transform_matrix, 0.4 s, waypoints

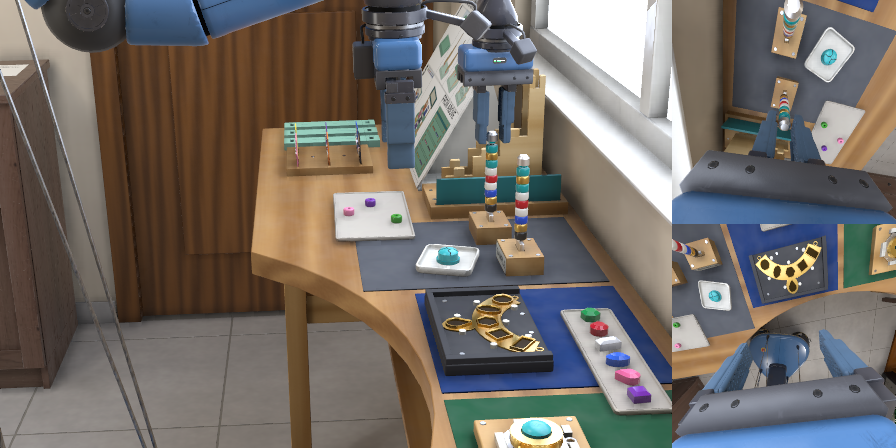R 566 -2 227, 1 1 -100, 28 -96 0, 94. L 634 318 156, -1 0 -100, -94 -35 1, 23. Base. Camera 804 -1115 553, -25 90 -35, 97 26 -3
right matrix: 0.960 0.279 0.015 0.566 0.279 -0.960 0.009 -0.002 0.017 -0.005 -1.000 0.227; gripper: 0.094
left matrix: 0.346 -0.938 -0.006 0.634 -0.938 -0.346 0.001 0.318 -0.003 0.005 -1.000 0.156; gripper: 0.023
base: 0.000 0.000 0.000

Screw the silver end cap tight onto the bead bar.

right matrix: 0.960 0.278 0.015 0.566 0.278 -0.960 0.009 -0.002 0.017 -0.004 -1.000 0.228
left matrix: 0.345 -0.939 -0.007 0.634 -0.939 -0.345 0.004 0.318 -0.006 0.005 -1.000 0.156; gripper: 0.000
